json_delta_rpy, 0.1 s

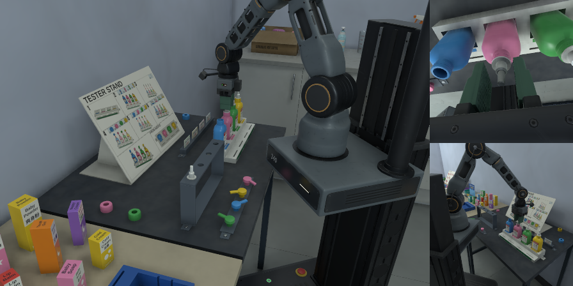R 215 -368 167, 0 0 -100, -58 -81 0, 30. Base. Camera 662 788 609, -30 -85 -44, -95 32 2

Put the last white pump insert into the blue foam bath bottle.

{"arm": {"position": {"x": 0.6, "y": 1.6, "z": 10.7}}}
